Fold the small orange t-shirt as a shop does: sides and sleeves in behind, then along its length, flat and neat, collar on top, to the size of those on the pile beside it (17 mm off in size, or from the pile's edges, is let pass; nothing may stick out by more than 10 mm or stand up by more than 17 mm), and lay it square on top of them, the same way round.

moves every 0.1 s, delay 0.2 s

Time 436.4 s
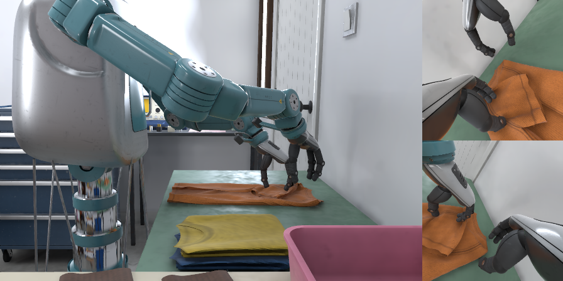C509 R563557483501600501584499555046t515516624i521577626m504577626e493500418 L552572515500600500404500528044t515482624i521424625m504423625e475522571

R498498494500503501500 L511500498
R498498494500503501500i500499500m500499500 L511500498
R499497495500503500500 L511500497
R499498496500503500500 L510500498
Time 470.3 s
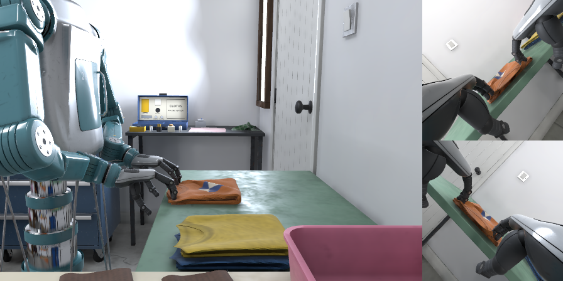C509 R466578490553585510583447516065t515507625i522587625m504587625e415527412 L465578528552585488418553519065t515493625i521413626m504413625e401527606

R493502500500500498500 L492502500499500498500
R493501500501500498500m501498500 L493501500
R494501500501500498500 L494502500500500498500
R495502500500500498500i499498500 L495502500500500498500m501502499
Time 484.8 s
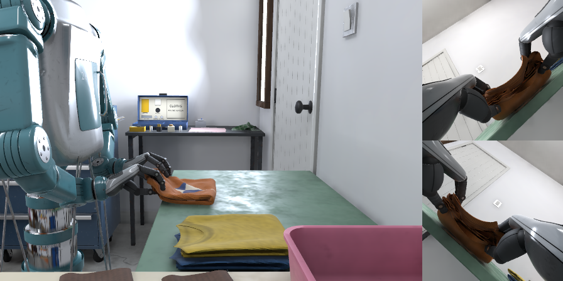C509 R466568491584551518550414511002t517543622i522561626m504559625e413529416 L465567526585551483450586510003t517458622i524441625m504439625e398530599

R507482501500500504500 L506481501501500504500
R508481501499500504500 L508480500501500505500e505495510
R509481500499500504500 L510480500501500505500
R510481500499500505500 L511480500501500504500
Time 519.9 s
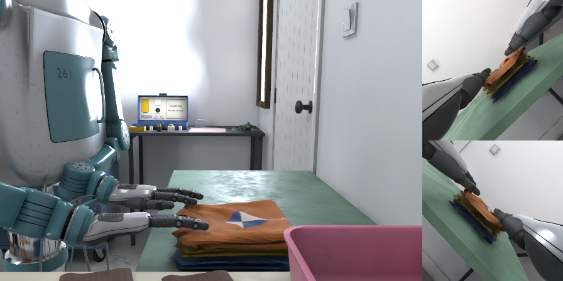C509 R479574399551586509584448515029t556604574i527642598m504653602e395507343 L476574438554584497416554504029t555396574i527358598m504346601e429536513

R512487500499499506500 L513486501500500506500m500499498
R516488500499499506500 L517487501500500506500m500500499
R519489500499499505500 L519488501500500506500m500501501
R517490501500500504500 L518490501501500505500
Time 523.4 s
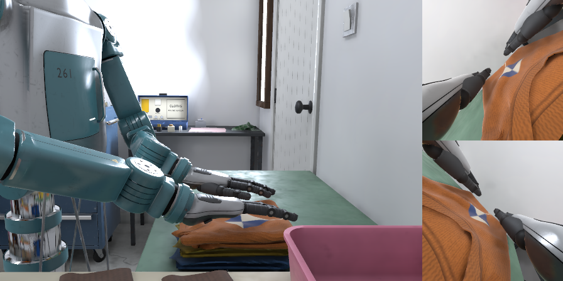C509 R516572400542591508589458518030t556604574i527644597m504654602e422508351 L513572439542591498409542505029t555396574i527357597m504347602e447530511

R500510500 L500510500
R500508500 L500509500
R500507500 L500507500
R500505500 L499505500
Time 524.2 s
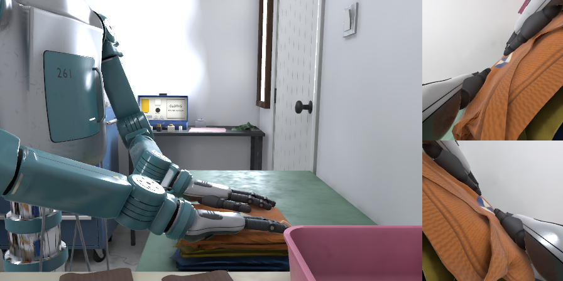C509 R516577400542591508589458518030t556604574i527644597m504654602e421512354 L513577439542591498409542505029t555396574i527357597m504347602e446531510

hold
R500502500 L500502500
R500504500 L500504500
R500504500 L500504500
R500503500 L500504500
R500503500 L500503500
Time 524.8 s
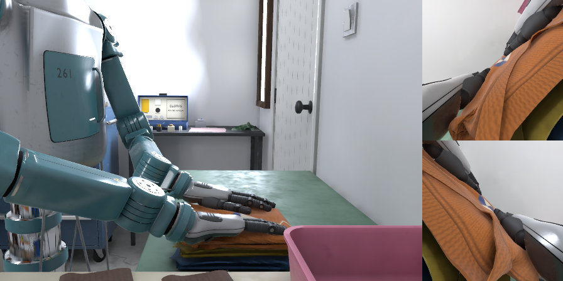C509 R516578400542591508589458518030t556604574i527644596m504654602e421513355 L513578439542591498409542505029t555396574i527357596m504347602e446531510

R500504500 L500502500499500500500
Rm500499501 L500503500
hold
R499503500i500499501 L500503500t501501501
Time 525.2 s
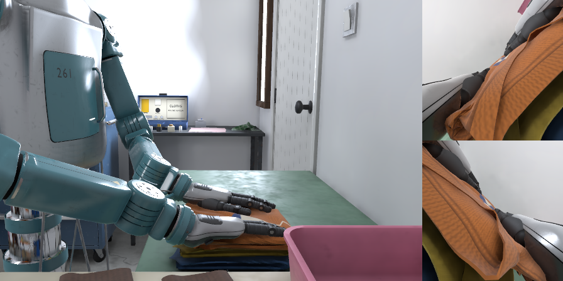C509 R516579400542590508589457518031t556604574i527644596m504654601e421514356 L513579439542591497409542504029t555396574i527356596m504346601e446531510

R499504500 Li500501502
Rm500498502 L500503501
Ri500499502
R500504499 L500503501i500502502m500501502
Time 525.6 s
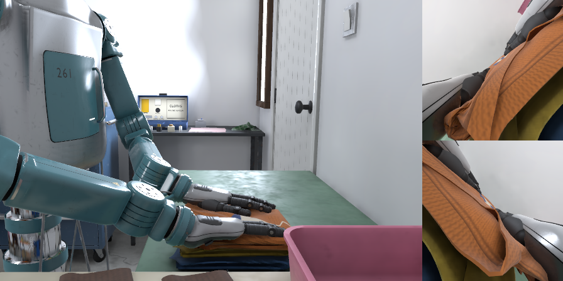C509 R516579400542590508589457518030t556604574i527644596m504654601e420514356 L513579439542591497410542504030t556396574i527355596m504346601e446531510

Ri500498502
Rt499500500i500499501 Li500502502
Ri500498502 L500503500
Rm500498503 Lm500502502
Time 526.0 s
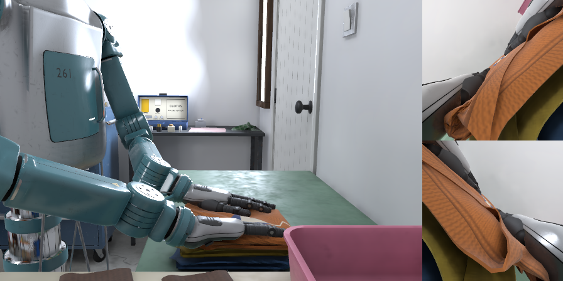C509 R516579400542590508588457518030t555604574i527644596m504654601e420514356 L513579439543590497410543504030t556396574i527356596m504346601e446531510

hold
R499503500t501500501m500497503 Li500502503m500502501
R499501500 L500501501501500501500
R500499500 L500498501i499503503m500502502
R500495499i500498502 L500494501
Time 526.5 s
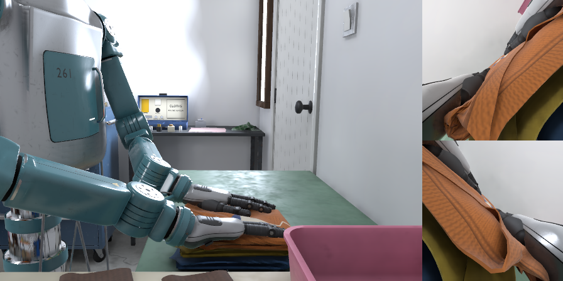C509 R516579400542590508588457518030t555604574i527644597m504653602e420514356 L513579439543590497410543504030t556396574i527356597m504347601e446531510

R500491499 L501491500
R500488500500500501500 L501488500i500501500
R500487500i500501499m500501500 L501486500501500500500t500499500i500500499m500499499
R500487500m500502499 L500486500i500498498
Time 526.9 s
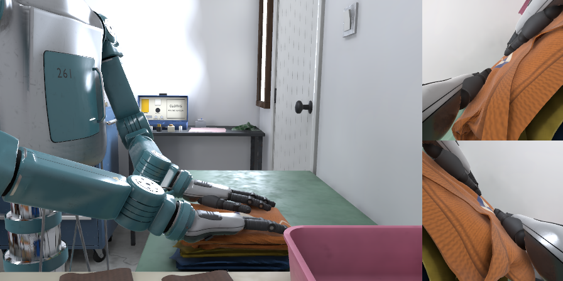C509 R516575400541591508589458517028t556604575i527642599m504652604e421512354 L513575440542591498409542505028t556397575i526359599m504348603e446531511

R499486500500500501500m500501499 L499486500
R496486500i500501499m500501498 L496486500500500501500t499500500
R492486499m500502497 L492486500t498499500
R488485499500500501500m500503497 L488486500t499499500
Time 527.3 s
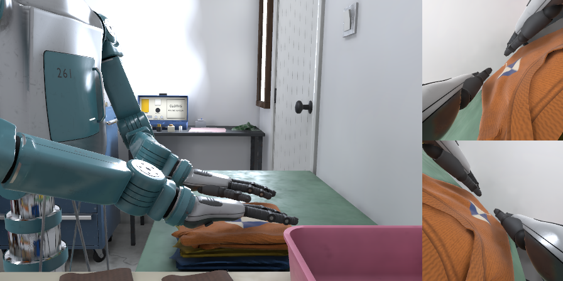C509 R515570400541591508589459517029t556604575i527643597m504652604e421508350 L513570440541591498409541505030t557397574i526357597m504347602e446531512

R485485499 L485486500501501500500
R483486499 L483486500501501501500e497502505
R483488499m500501498 L483487500t501500500
R486490499m500500499 L487490500
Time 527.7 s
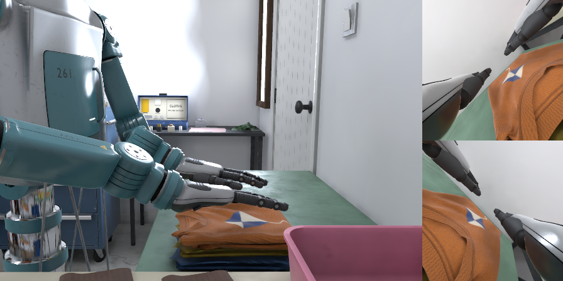C509 R508563400540591508590459517030t556604575i527644597m504654601e418504345 L505563440540591498409540506029t556396574i526357597m504347602e445532513

R491493500500500501500m500499501 L490493500t499500500
R496497500m500499501 Lt497499500
R499499500
Lt499499500
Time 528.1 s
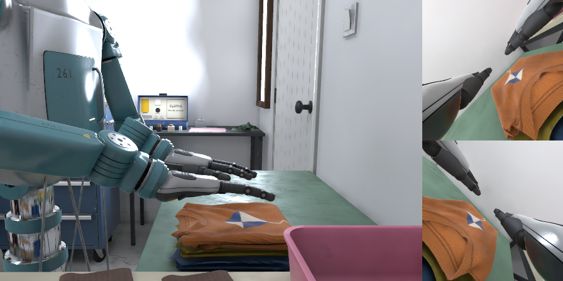C509 R505560400539592508590460517030t556604575i527644597m504653602e415502343 L502560440540592498409540506029t555396575i526357597m504347602e443533514

Lt501500500
hold
R498498500e501496498 L499502500t501500500
R494496500500501500500 L499505499499500499500t502501500
R490493499 L499508499499499499500t499500500
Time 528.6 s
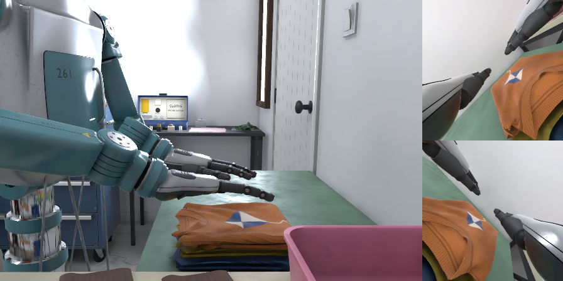C509 R505560400539592508590460517030t556604575i527644597m504653602e415501342 L502560440540592498409540506029t555396574i526357597m504347602e443533514

R488490498500501501500 L499510499500499498500
R486489498 L499512499500498498500t499500500
R485488498499501501500 L499513499500498498500t501500500
R485488498499501501500 L499513499499498498500
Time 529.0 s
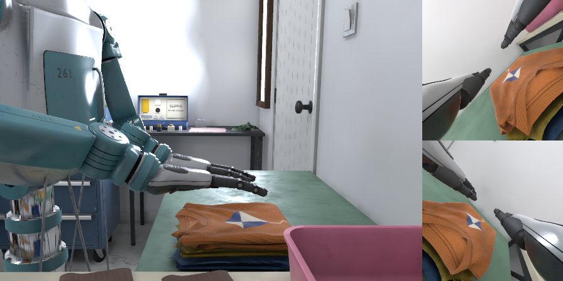C509 R500556399539592507591461516030t556604575i527644597m504653602e412498340 L502564439542591498410542505029t555396574i526357597m504347602e442533513

R485488498500501502500 L499512499499498498500
R484488498500502502500 L500512499500499498500
R484488498 L500512499500499498500t501500500
R484488498500501501500 L500512499500498498500
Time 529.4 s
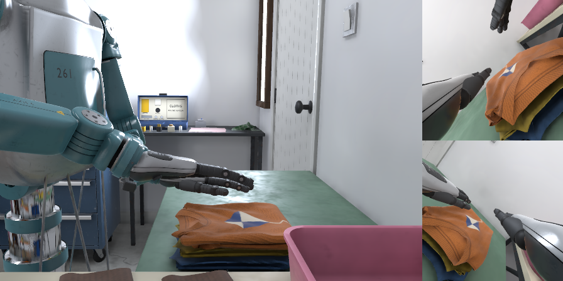C509 R493551398537593506592463515030t556604575i527644597m504653602e408494337 L501569439545589499411545502029t556396574i526357597m504347602e440533511

R485488498500501501500 L500511499t499500500
R485488498500501501500 L501510499500499499500t497499500
R485488498500501501500 L501510500
R486488498500501501500 L500509500499499499500t499499500
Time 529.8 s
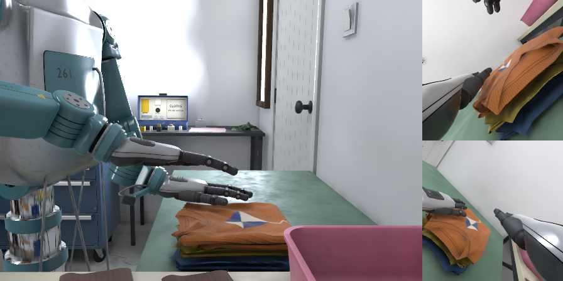C509 R486546397536593505592464513030t556604575i527644597m504653602e404490334 L502574438547588500412547500030t557397574i526357597m504347602e439533509

R488490498499501501500 L500507500
R491493499499501501500 L500505500
R493495499500501501500 L500504500
Lt500500501
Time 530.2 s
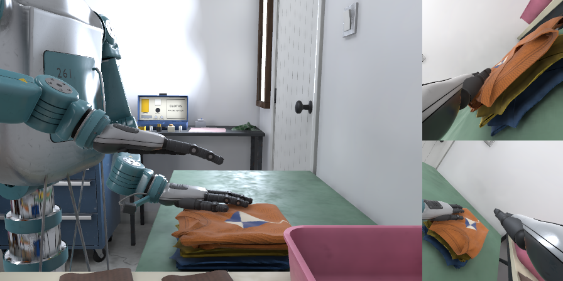C509 R480541396535594504593465512030t556604575i527644597m504653602e400487332 L502578439548588500412548499029t556396574i526357597m504347602e438533508

hold
Lt501501500
Lt500500499
L500501500
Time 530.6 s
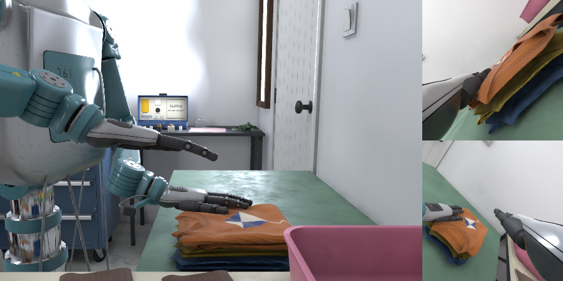C509 R479540396534594504593466511030t556604575i527644597m504653602e400486332 L502578438548588500412548499029t555396575i526357597m504347602e438533508

L500502500
L500503500
Lt501500500
L500502500
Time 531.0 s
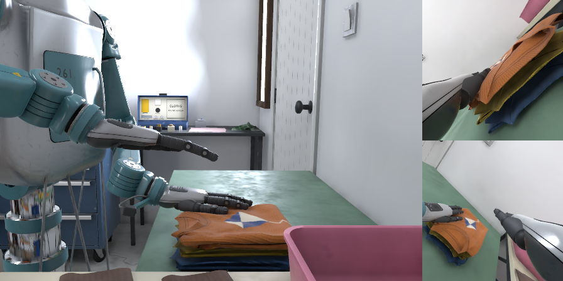C509 R479540396534594504593466511030t556604575i527644597m504653602e400486332 L502579438548588500412548498029t555396574i526357597m504347602e438533508

L500502500t501500501
L500502500
L500502500
L500503500t500500501
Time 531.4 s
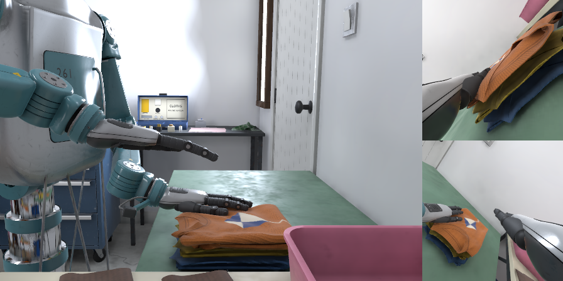C509 R479540396534594504593466511030t556604575i527644597m504653602e400486332 L502579438548588500412548498029t557396574i526357597m504347602e438533508

Lt498500501
Lt500500501
L501503501501500500500t500500501i501500500
hold
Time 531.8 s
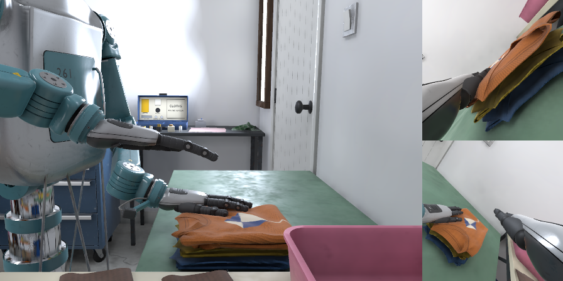C509 R479540396534594504593466511030t556604575i527644597m504653602e400486332 L502580438548588500412548498029t555396574i526357597m504347602e438533508

L500503501t501501500
L500504501t501501500
hold
hold
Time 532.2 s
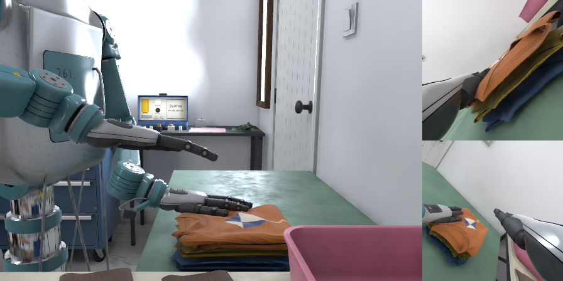C509 R479540396534594504593466511030t556604575i527644597m504653602e400486332 L502580438548588500412548498029t555396574i527356597m504347602e438533508

L500502500
L500500500e505499500
L500498501e508498501
L500495500e507498501
L500490500501499500500e505499501
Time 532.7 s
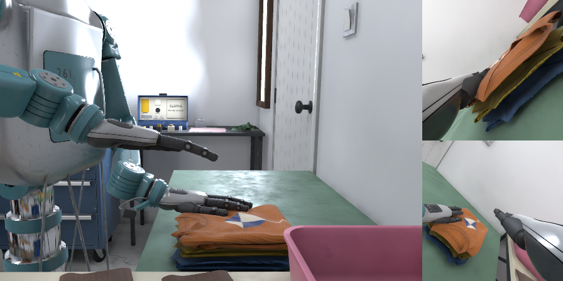C509 R479540396534594504593466511030t556604575i527644597m504653602e400486332 L502579438548588500412548499030t555396574i527356597m504347602e440533508

L500487501
L500485501501499501500
L499484501501500501500t500499500
L496481501501501502500
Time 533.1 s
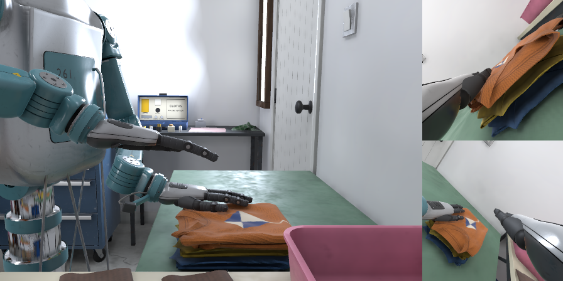C509 R479540396534594504593466511030t556604575i527644597m504653602e400486332 L502574439547588501412547498030t556397574i527356597m504347602e441533509

L494478503501502504500
L492475504500502505500
L490473505500502505500
L489472505500503505500e503499507
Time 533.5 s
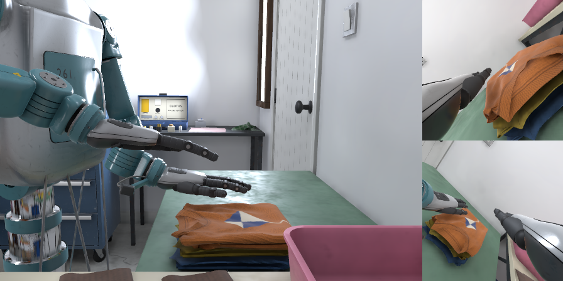C509 R479540396534594504593466511030t556604575i527644597m504653602e400486332 L499565440543590501410543501029t556396574i527356597m504347602e441533512

L488473505500503506500e504499506
L489474506501502506500e503499503
L489476506501502506500
L490476505501503506500
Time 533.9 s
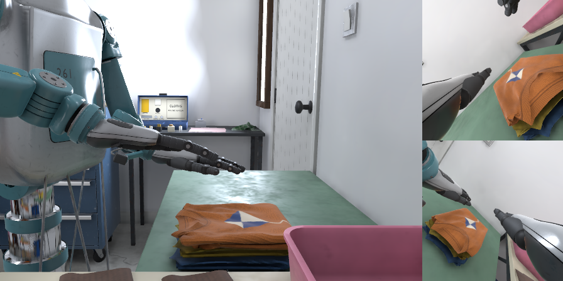C509 R479540396534594504593466511030t556604575i527644597m504653602e400486332 L494553442535594499406535504029t556396574i527356597m504347602e442533515

L490477505501503507500e497501496
L491477505501502507500
L490479506501502506500
L492482505500502505500
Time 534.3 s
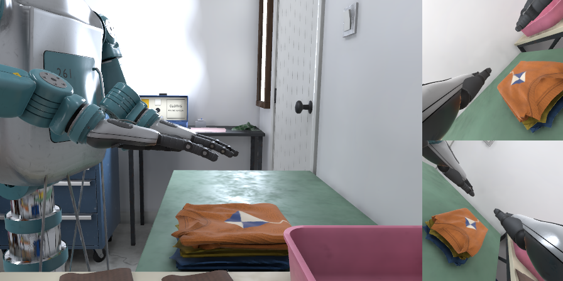C509 R479540396534594504593466511030t556604575i527644597m504653602e400486332 L489544444526596499404526508029t556396574i527356597m504347602e442533513

L494485504500501505500
L495489503501501504500
L497493502501501502500
L498496501
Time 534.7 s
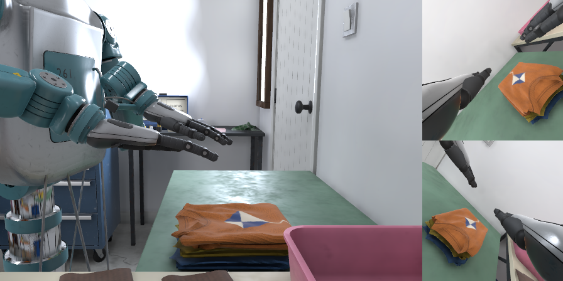C509 R479540396534594504593466511030t556604575i527644597m504653602e400486332 L486536446519598499402519511029t556396574i527356597m504347602e443532511

hold
L500500500
hold
hold
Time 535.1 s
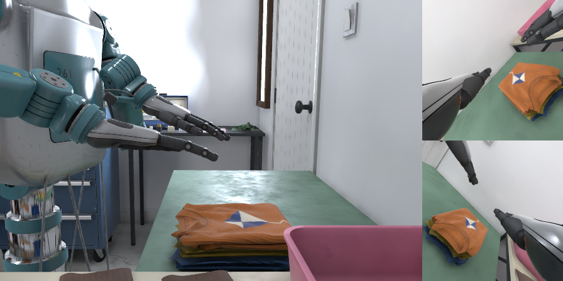C509 R479540396534594504593466511030t556604575i527644597m504653602e400486332 L485535447518598499402518512029t556396574i527356597m504347602e443532511

B493506500
B482516500
B472527500
L498499504499500500500 B465533499
B463535499
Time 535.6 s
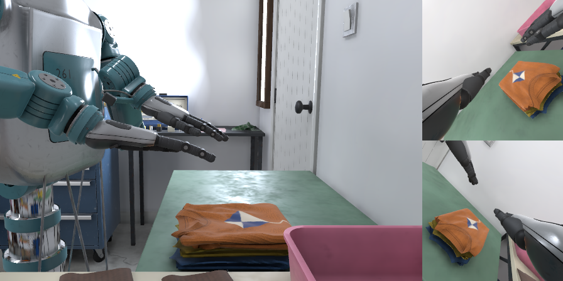C509 R476541401534594504593466511030t556604575i527644597m504653602e394486340 L481536452518598499402518512029t556396574i527356597m504347602e437532518

B466532500
L500500499 B473525500
B484514500
hold
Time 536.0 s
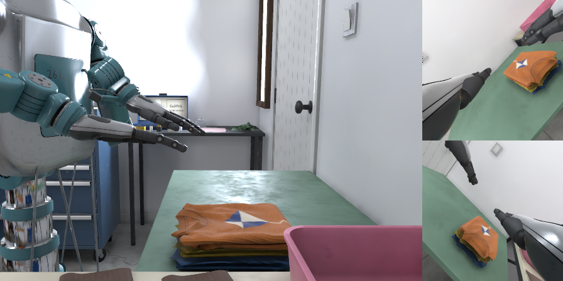C509 R462540419534594504593465511030t556604575i527644597m504653602e382486357 L468535470518598498402518512029t556396574i527356597m504347602e425532535

hold
hold
hold
hold
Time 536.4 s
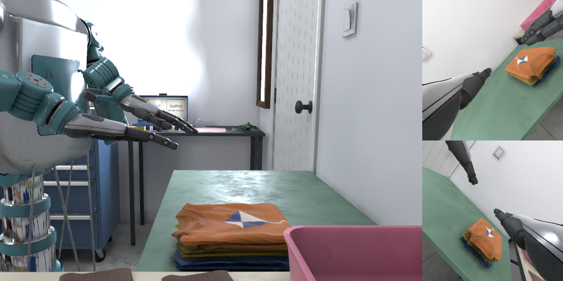C509 R461541421534594504593466511030t556604575i527644597m504653602e381486358 L467536472518598499402518512029t556396574i527356597m504347602e424532536

R500500500
hold
hold
hold
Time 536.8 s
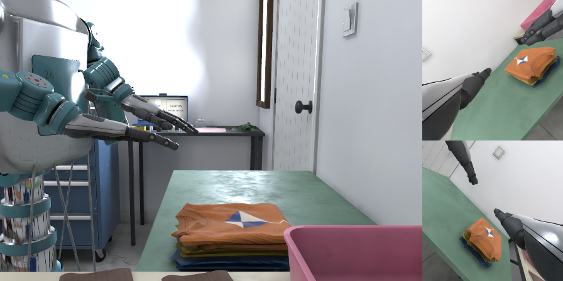C509 R461540421534594504593466511030t556604575i527644597m504653602e381486358 L467535472518598499402518512029t556396574i527356597m504347602e424532536

Rt507495502i499497504m500499501
Rt522473516i497487513m500490509
Rt518444535i496473522m500474518
Rt488419545i496472520m500469518
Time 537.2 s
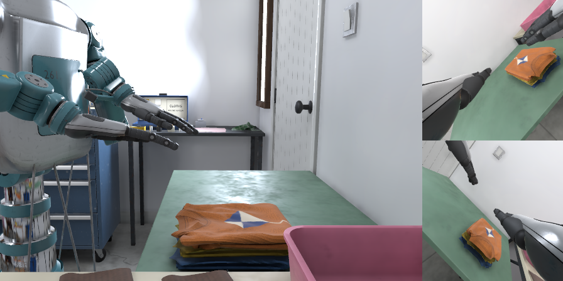C509 R461540422534594504593466511031t560601576i526642599m504652603e381486358 L467535472518598499402518512029t556396574i527356597m504347602e424532536

Rt442411533m500470513
Rt448440515i498486506m500479506
Rt463467500m500487503
Rt486487497
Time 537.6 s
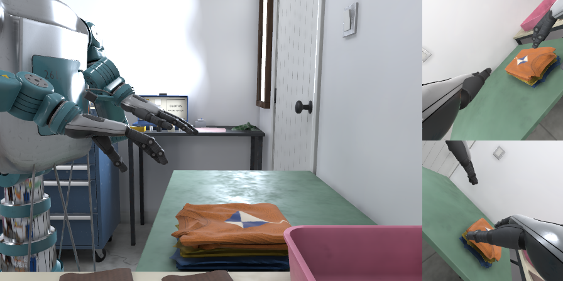C509 R461540422534594504593466511096t530501626i522610622m504612625e381486358 L467535472518598499402518512029t556396574i527356597m504347602e424532536

Rt493494498i500499501m500498500
Lt505504502i499503503m500501501
Lt520524515i497512513m500509509
Lt519554533i496522519m500522517
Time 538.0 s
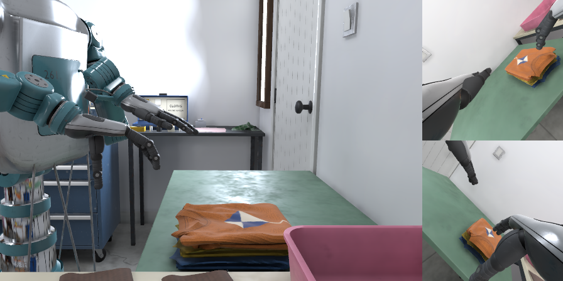C509 R461540422534594504593466511096t516488623i521606624m504607626e381486358 L467535472518598499402518512029t556396574i527357597m504347602e424532536

Lt492579544i495530521m500534518
Lt447589534i497521513m500536513
Lt443564517i498516508
Lt464532502
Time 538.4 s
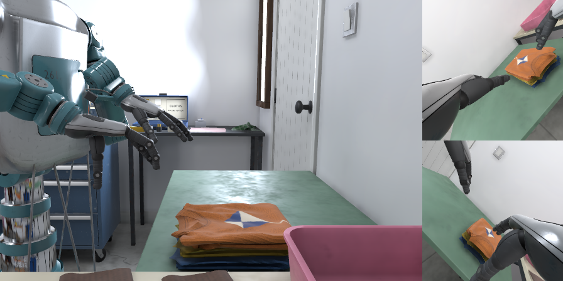C509 R461540422534594504593466511096t516487623i521606624m504607625e381486358 L467535472518598499402518512066t568461616i522383619m504377621e424532536

Lt488515497m500503501
Lt493507498
hold
hold
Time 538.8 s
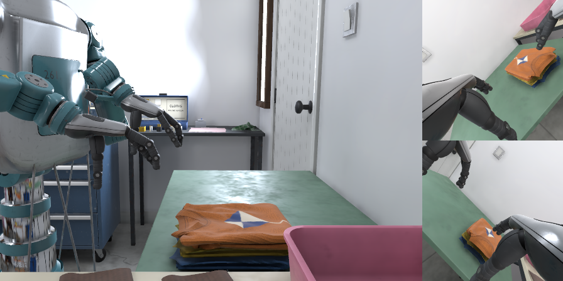C509 R461540422534594504593466511096t516487623i521606624m504607625e381486358 L467535472518598499402518512096t520510624i521394624m504393625e424532536

hold
hold
hold
hold
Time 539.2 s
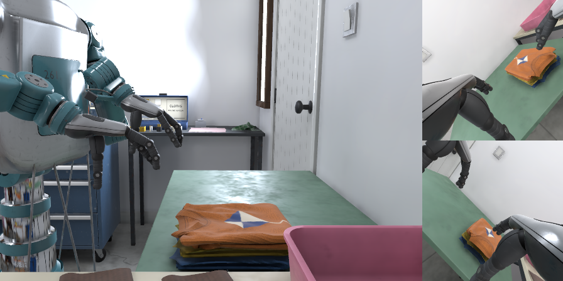C509 R461540422534594504593466511096t516487623i521606624m504607625e381486358 L467535472518598499402518512096t515513623i521395624m504393625e424532536

hold
hold
hold
hold
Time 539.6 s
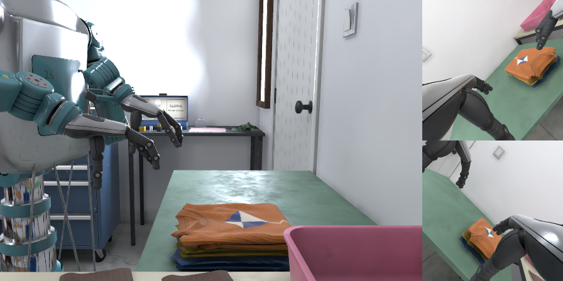C509 R461540422534594504593466511096t516487623i521606624m504607625e381486358 L467535472518598499402518512096t515512623i521395624m504393625e424532536

hold
hold
hold
hold
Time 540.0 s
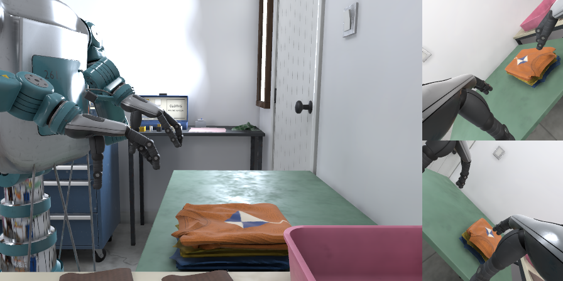C509 R461540422534594504593466511096t516487623i521606624m504607625e381486358 L467535472518598499402518512096t515512623i521395624m504393625e424532536

done
